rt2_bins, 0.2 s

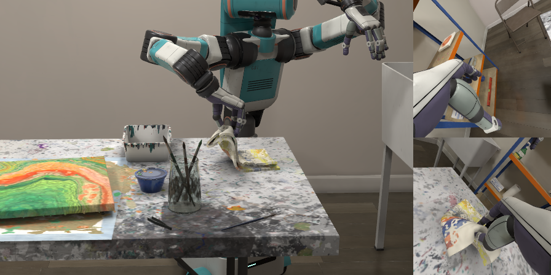R 557 -474 859, 1 5 -100, 26 96 5, 5, tips 16 39 121, 21 61 122, 4 58 123, -13 55 120, -28 56 107. L 637 -67 1047, 0 0 -100, -100 0 0, 93, tips 15 10 122, 21 -103 119, 4 -105 123, -13 -106 119, -28 -102 98. Camera 2002 -1551 1355, -79 55 -27, 57 82 0

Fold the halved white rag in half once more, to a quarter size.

0 128 128 128 128 128 128 255 128 126 129 128 129 128 128 128 128 128 127 128 128 127 128 128 128 128 128 128 128 0 128 128 128 128 128 128 128 128 128 128 128 128 128 128 128
